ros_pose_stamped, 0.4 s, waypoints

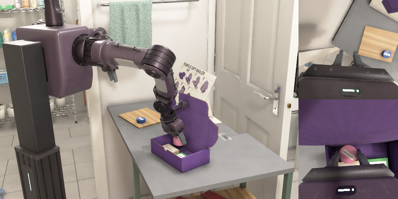R 349 -405 58, 38 -13 -92, -33 -94 0, 54. L 557 192 207, 32 1 -95, -17 -98 -7, 32. Base. Camera -807 -1172 716, 74 60 -32, 62 -79 -4
right_pose: {position: {x: 0.3486, y: -0.4049, z: 0.0575}, orientation: {x: 0.965, y: -0.165, z: 0.203, w: 0.034}}
right_gripper: {position: 0.0543}
left_pose: {position: {x: 0.5573, y: 0.1916, z: 0.2070}, orientation: {x: -0.982, y: 0.092, z: -0.162, w: 0.018}}
left_gripper: {position: 0.0315}
base: {forward: 0.0000, left: 0.0000, turn_left: 0.000}

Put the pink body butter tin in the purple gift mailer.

right_pose: {position: {x: 0.3479, y: -0.4048, z: 0.0219}, orientation: {x: 0.965, y: -0.159, z: 0.205, w: 0.033}}
right_gripper: {position: 0.0693}
left_pose: {position: {x: 0.5575, y: 0.1923, z: 0.2066}, orientation: {x: -0.982, y: 0.092, z: -0.162, w: 0.018}}
